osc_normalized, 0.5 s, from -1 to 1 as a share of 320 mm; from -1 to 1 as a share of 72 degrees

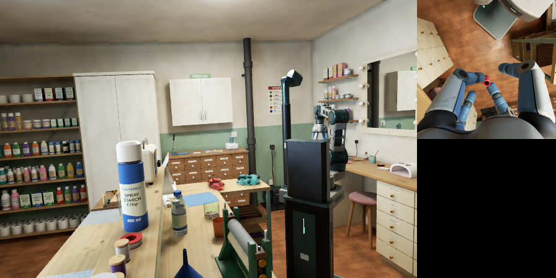R 409 127 288, 0 0 -100, 13 99 0, 13, tips 0 -17 157, 47 0 157, 0 15 158, -47 0 158. Base. Camera -1459 -520 564, 71 69 -10, 69 -72 -6

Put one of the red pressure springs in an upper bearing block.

[-0.001, 0.002, -0.001, 0.000, 0.000, 0.000, 1.00, 0.000, 0.000, 0.000, 0.000, 0.000, 0.000, 0.000, 0.000, 0.000, 0.000, 0.000, 0.000, -0.078, -0.004, 0.080]
